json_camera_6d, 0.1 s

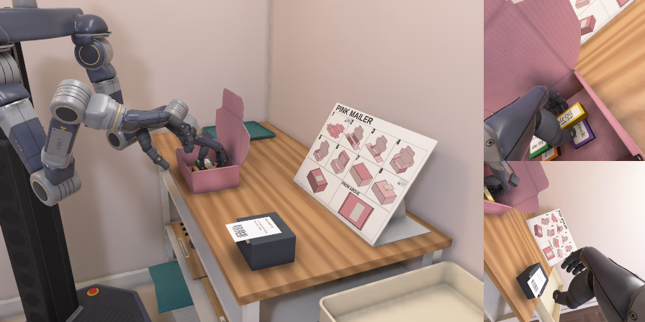R -148 -12 855, 56 81 18, 70 -57 42, 47, tips 15 16 124, 21 78 126, 4 78 126, -13 78 122, -28 81 109. L -100 29 1320, 0 93 38, -94 13 -33, 41, tips 15 -19 125, 21 -74 126, 4 -74 125, -13 -75 122, -28 -77 110. Base. Camera 1419, 0 -93 -38
{"right": {"position": [-0.148, -0.012, 0.855], "rotation": [-0.442, 0.110, 0.890, 0.703, -0.574, 0.420], "gripper": 0.047, "thumb": [0.015, 0.016, 0.124], "index": [0.021, 0.078, 0.126], "middle": [0.004, 0.078, 0.126], "ring": [-0.013, 0.078, 0.122], "little": [-0.028, 0.081, 0.109]}, "left": {"position": [-0.100, 0.029, 1.320], "rotation": [0.351, 0.354, -0.867, -0.936, 0.130, -0.326], "gripper": 0.041, "thumb": [0.015, -0.019, 0.125], "index": [0.021, -0.074, 0.126], "middle": [0.004, -0.074, 0.125], "ring": [-0.013, -0.075, 0.122], "little": [-0.028, -0.077, 0.110]}, "base": [0.000, 0.000, 0.000]}

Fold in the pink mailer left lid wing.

{"right": {"position": [-0.148, -0.013, 0.855], "rotation": [-0.442, 0.110, 0.890, 0.703, -0.574, 0.420], "gripper": 0.047, "thumb": [0.015, 0.016, 0.124], "index": [0.021, 0.078, 0.126], "middle": [0.004, 0.078, 0.126], "ring": [-0.012, 0.078, 0.122], "little": [-0.028, 0.080, 0.109]}, "left": {"position": [-0.100, 0.017, 1.315], "rotation": [0.350, 0.354, -0.867, -0.937, 0.131, -0.325], "gripper": 0.041, "thumb": [0.015, -0.019, 0.125], "index": [0.021, -0.075, 0.125], "middle": [0.004, -0.073, 0.125], "ring": [-0.013, -0.075, 0.122], "little": [-0.028, -0.077, 0.109]}, "base": [0.000, 0.000, 0.000]}
